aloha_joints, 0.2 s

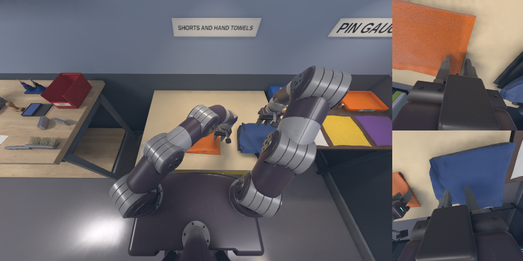R joints 27 36 5 100 0 34 -27, 451 -388 969, 7 -4 -100, 1 -100 4, 34. L joints -45 60 17 60 -7 48 47, 422 -147 840, 0 12 -99, -4 -99 -12, 35. Torso joints 734. Base. Head 0 58. Camera 12 -3 1596, 53 0 -85, 0 -100 0
[-0.788, 1.050, 0.300, 1.040, -0.116, 0.841, 0.826, 0.37, 0.467, 0.626, 0.089, 1.754, -0.006, 0.592, -0.469, 0.37, 0.734, 0.000, 0.000, 0.000, -0.001, 1.011]

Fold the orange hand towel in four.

[-0.800, 1.086, 0.294, 1.013, -0.131, 0.843, 0.850, 0.37, 0.468, 0.626, 0.090, 1.754, -0.006, 0.592, -0.470, 0.37, 0.734, 0.000, 0.000, 0.000, -0.001, 1.011]
